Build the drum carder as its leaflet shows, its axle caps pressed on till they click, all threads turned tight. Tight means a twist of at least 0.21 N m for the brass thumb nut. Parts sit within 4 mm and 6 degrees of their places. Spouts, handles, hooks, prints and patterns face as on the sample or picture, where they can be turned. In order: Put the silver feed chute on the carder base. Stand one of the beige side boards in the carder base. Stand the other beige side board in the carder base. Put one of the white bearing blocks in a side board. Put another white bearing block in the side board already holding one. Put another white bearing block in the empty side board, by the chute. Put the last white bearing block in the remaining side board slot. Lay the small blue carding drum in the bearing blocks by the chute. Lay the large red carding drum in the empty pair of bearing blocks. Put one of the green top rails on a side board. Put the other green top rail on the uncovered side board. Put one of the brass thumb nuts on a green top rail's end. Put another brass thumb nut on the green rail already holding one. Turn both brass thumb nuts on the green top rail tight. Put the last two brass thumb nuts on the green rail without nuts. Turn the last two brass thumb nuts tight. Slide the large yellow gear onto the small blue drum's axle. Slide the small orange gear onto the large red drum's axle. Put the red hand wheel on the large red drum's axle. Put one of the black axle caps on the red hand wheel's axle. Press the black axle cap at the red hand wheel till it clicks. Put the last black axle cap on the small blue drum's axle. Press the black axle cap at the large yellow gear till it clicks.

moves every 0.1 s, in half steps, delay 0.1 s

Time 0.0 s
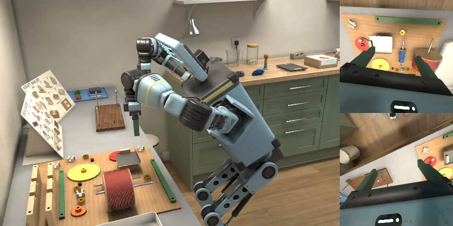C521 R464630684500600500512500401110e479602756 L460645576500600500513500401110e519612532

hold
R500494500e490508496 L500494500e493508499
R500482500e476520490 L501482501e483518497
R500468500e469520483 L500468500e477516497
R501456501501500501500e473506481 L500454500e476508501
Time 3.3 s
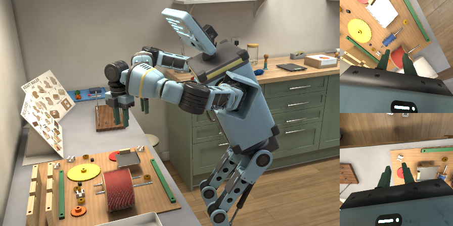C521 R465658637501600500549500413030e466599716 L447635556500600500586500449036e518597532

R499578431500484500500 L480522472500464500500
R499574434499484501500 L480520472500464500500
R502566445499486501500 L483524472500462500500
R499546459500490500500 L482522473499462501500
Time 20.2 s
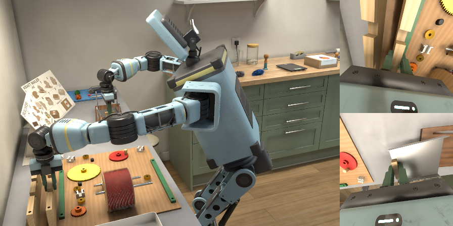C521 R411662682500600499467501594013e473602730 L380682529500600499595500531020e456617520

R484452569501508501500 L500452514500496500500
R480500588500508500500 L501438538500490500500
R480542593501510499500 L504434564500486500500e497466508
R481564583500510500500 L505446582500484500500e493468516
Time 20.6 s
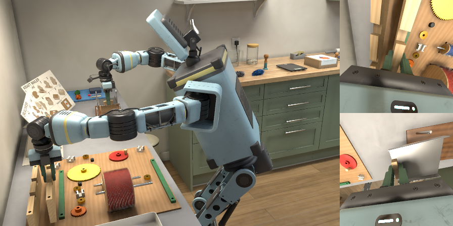C521 R407659697500600499472501596013e476603735 L380672534500600499593500536020e455612521

R485566559501508501500 L506458595500484500500e484478524
R493560535 L508466599500484500500e483480528
R496544516501502501500 L508468599500484500500
R500530506 L508468599500484500500
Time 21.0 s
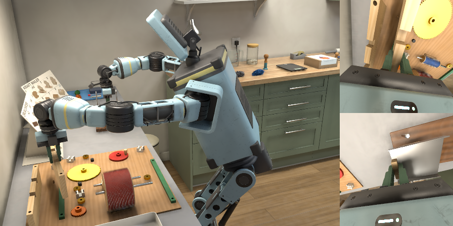C521 R404673708500600499477501597013e476610738 L381663557500600499587500549020e452607527

R500520500 L508470602500484500500
R500510500 L506470603500484500500
R500502500 L506470603500482500500
L508470602500482500500
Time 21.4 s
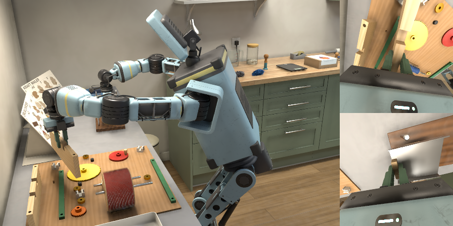C521 R404676709500600499477501597013e476611738 L382658576501600498581500558020e447604537

L508470599500484500500
L506470600500484500500e484480566
L508472602500484500500e484478575
L508472602500484500500
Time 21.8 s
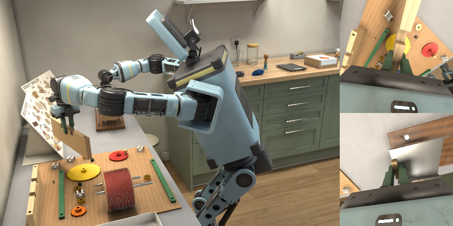C521 R404676709500600499477501597013e476611738 L384652600501600498572500570020e443600552

L508468599501484501500
L509472598500484500500
L507474586500486500500
L505480571500490500500
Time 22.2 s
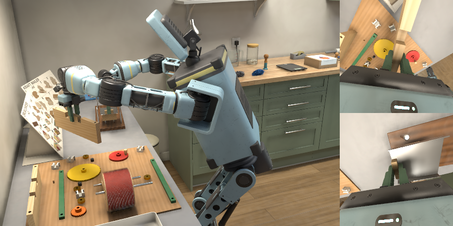C521 R404676709500600499477501597013e476611738 L385646621502600498563500578020e441598570

L504486544501494501500
L501492518
hold
L501498499500500500500
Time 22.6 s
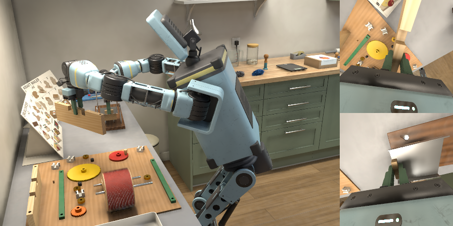C521 R404676708500600499477501597013e476611738 L385645627501600499561500579020e441597575

hold
hold
R501502499501500499500
R501508496
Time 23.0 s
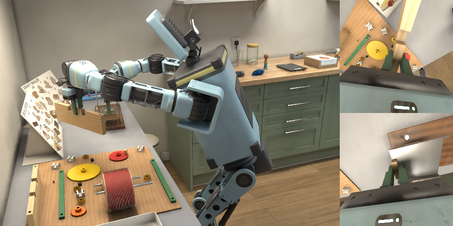C521 R404676709500600499477501597013e476611738 L386645627501600499561500579020e441597575

R500510497
R500508500
R500506500
R500508500
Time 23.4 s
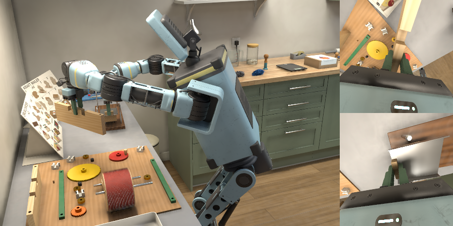C521 R404679708500600499477501597013e475612737 L386645627501600499561500579020e441597575

R500510500
R501510501
hold
R501500501
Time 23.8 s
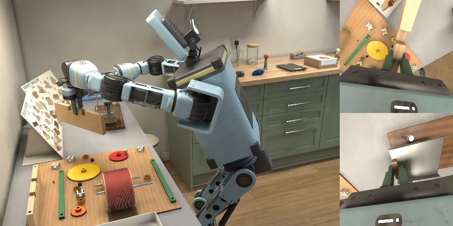C521 R404681708500600499477501597013e475613737 L386645627501600499561500579020e441597575

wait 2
R500506500
R500514500
R501516499503500500500
R500510500
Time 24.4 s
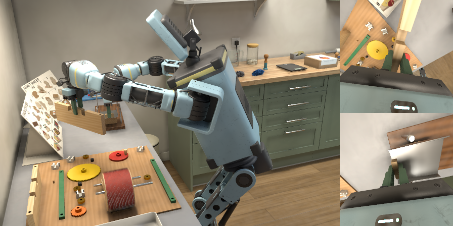C521 R404683708500600500477500597013e475615737 L386645627501600499561500579020e441597575

R500504500
hold
hold
R500504500499500499516
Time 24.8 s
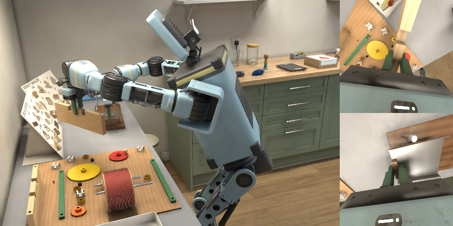C521 R404683708500600501477499597013e475615737 L386645627501600499561500579020e441597575

hold
hold
hold
R501496501
R501480501
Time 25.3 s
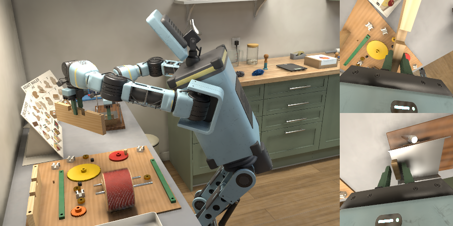C521 R404684708501600500477500597029e475615737 L386645627501600499561500579020e441597575

R503460497500502500508
R509448486
R517446472500502500500
R530460445500504500500e506464500
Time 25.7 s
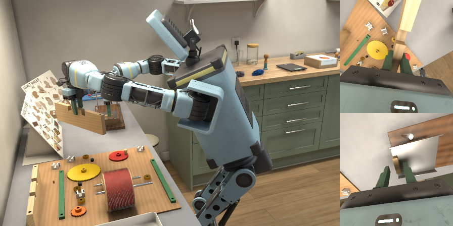C521 R405676706501600500478500598037e476610738 L386645627501600499561500579020e441597575

R543478421500506500500e503472497
R552496407500508500500e499484493
R554508407500508500500
R552510407500506500500
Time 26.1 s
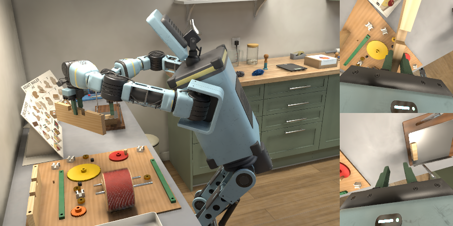C521 R415672689500600500483500599037e475606736 L386645627501600499561500579020e441597575

R552512407500506500500
R552514407500506500500
R553514408499506499500
R553514408499506499500
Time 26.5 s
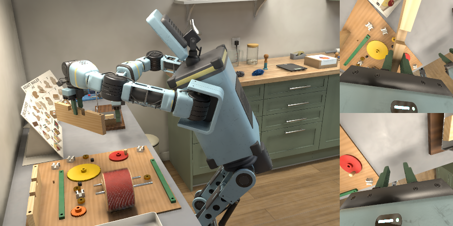C521 R428675667500600500488500599037e472605729 L386645627501600499561500579020e441597575

R553514408500508500500e481496452
R550514408500508500500e481494446
R549512413499506501500
R541510428500504500500
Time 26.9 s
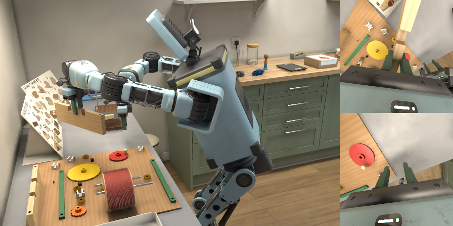C521 R439678648500600500493500600037e468605718 L386645627501600499561500579020e441598575

R531508446499504499500
R517504472
R506502492
R500500500
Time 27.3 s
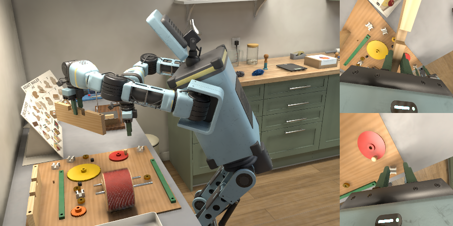C521 R443679641501600499495501600037e466605713 L386645627501600499561500579020e441597575

hold
hold
B502499494
B504497483
B507494469
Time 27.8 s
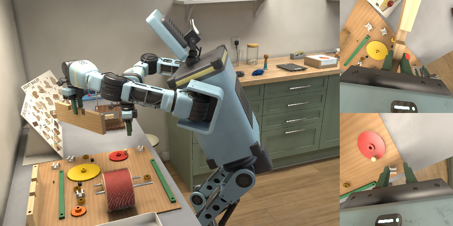C521 R443679645501600500498501600037e467605715 L385645633501600499563500577020e439597578

B510492457
B513490447
B515488439
B516486432
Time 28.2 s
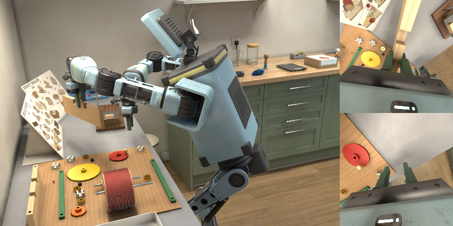C521 R442679664501600499512501599037e477605732 L383645660501600499574500568020e429597600

B517485426
B518485423
B519485423
B518485424
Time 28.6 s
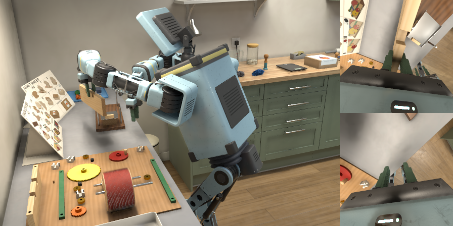C521 R447679700501600499537501593037e496605753 L390645711501600498588500547020e419597636

B517485427
B516486433
B514488440
B512490449
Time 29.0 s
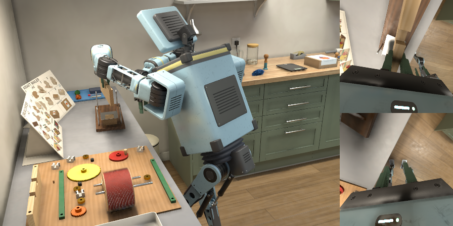C521 R457679723500600499553501585037e517605769 L402645744500600498595500531020e418597670

B509493460
B507495472
B504497484
hold
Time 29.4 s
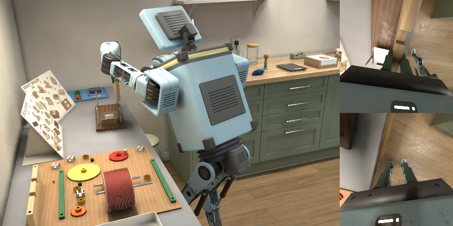C521 R463679734500600499560501580037e527605774 L410645760500600498598500522020e420597685

hold
hold
hold
hold
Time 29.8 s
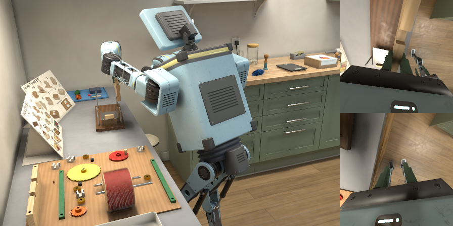C521 R463679733500600499560501580037e527605774 L410645759500600498598500522020e420597684

L499514501
L499528501
L497524500
L499508501
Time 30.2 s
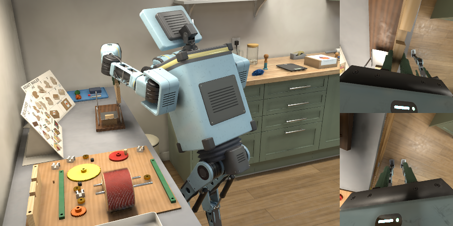C521 R463679734500600499560501580037e527606774 L410649760500600498598500522020e419600684

hold
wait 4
L501496499
L500496497
hold
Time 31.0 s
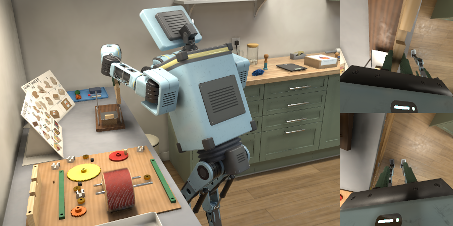C521 R463679734500600499560501580037e527605774 L410649760500600498598500522020e419600684

hold
hold
L503500500503500503500
L503504500504500504500
L503504500504500504500
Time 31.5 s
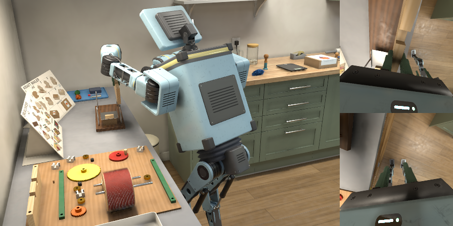C521 R463679734500600499560501580037e527605774 L410650760498600500598502522020e418600683

L503504500503500503500
L504502499501498504500
L507502496
L504502496501498501500
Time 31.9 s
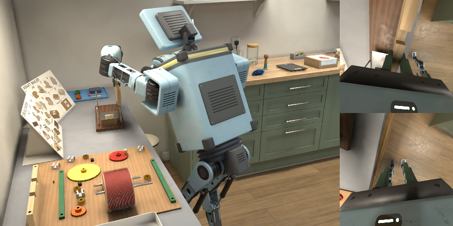C521 R463679734500600499560501580037e527605774 L411651760496600501597504523020e417600682

L500504497
L500506497
L501506499499500499500
L506504500499502499500
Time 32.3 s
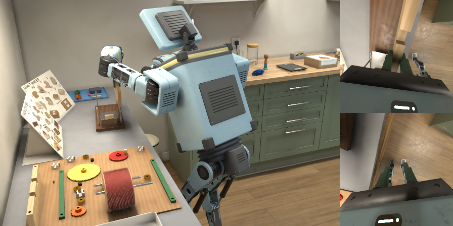C521 R463679734500600499560501580037e527605774 L411653759496600502597504523020e416600681

L508504500500504500500
L506506500
L504508499
hold
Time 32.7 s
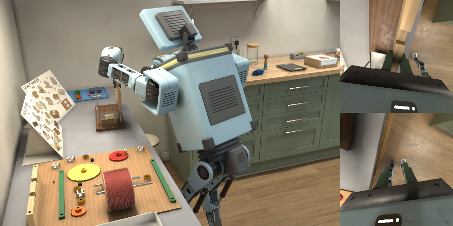C521 R463679733500600499560501580037e527605774 L411654760495600502597505522020e416601681

hold
hold
L504502499500500497500
L504506499
L503510500
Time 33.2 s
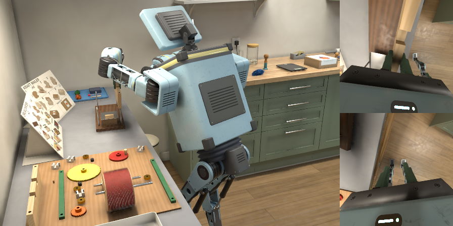C521 R463679734500600499560501580037e527605774 L411655760495600502597504522020e416601681

L503510500497500497500
L503506500
hold
hold
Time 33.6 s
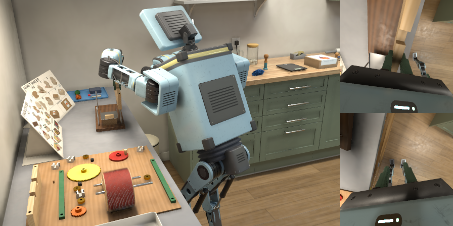C521 R463679734500600499560501580037e527605774 L411657760496600501597504522020e416602682

hold
L500512500500500494500
L499526501497500491500
L499540501497500491500
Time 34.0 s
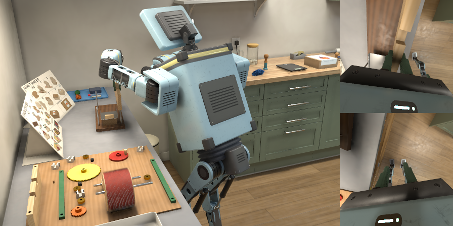C521 R463679733500600499560501580037e527605774 L410660760499600500597501522020e416604683

L499546501
L500554500
L501554499
L501554499
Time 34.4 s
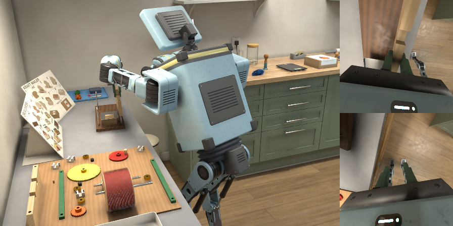C521 R463679734500600499560501580037e527605774 L410671760500600500597500522020e415610683

L501548501
L501538501
L500526500
L501516499
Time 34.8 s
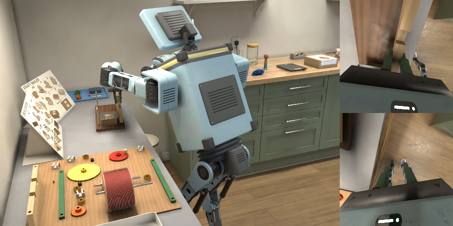C521 R463679734500600499560501580037e527605774 L410680760500600500597500522020e416615684

L501510499
hold
hold
L500504500500500500516
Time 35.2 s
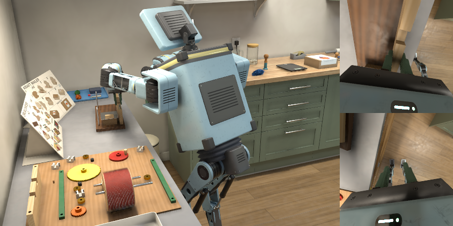C521 R463679734500600499560501580037e527605774 L410682760500600500597500522020e416616684

hold
hold
hold
L500496500
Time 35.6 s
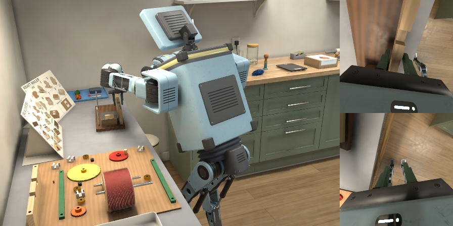C521 R463679734500600499560501580037e527606774 L410682760500600500598500522036e416616684

L500478500
L500460500
L499452499
L496452493500502500500
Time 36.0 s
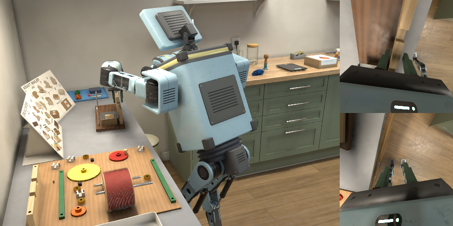C521 R463679734500600499560501580037e527605774 L410674760500600500598500522036e415613683

L479446473500506500500
L462442450500510500500
L447456429500510500500
L441474420500510500500e455480423
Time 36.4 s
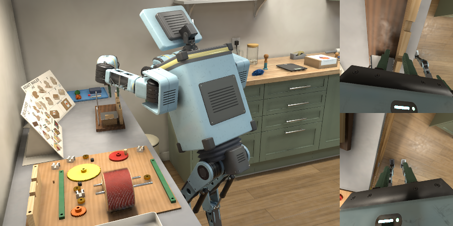C521 R463679733500600499560501580037e527605774 L401664748500600500599500516036e409607673

L437486416499512499500e460486419
L437490416499512499500
L437492413500510500500
L437492413500510500500
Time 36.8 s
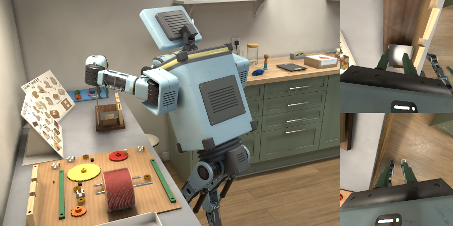C521 R463679734500600499560501580037e527606774 L390662732500600500600500508036e401605656

L437492416500512500500
L437492416500512500500
L438492415500510500500
L438492415497510500500
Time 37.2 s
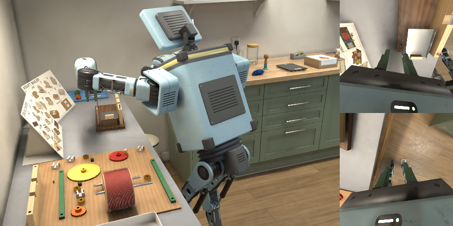C521 R463679734500600499560501580037e527606774 L376660714500600500600500500036e397606639

L437492416497510500500e496500439
L435492415500510500500e498496441
L435494415500512500500
L437500416500512500500
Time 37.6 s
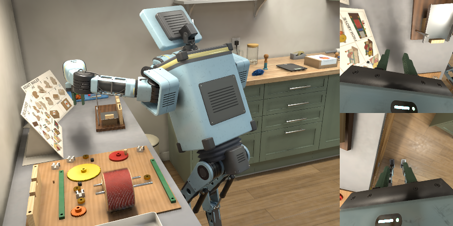C521 R463679733500600499560501580037e527605774 L363658695500600500600500492036e396606626

L440512419500510500500
L445526425500510500500
L459536445499510501500
L476540467499508501500
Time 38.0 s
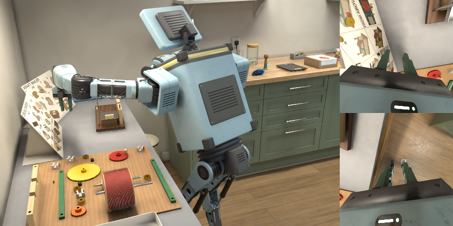C521 R463679733500600499560501580037e527605774 L351663680500600500599500484036e397610618

L490528487
hold
hold
hold
B497502503
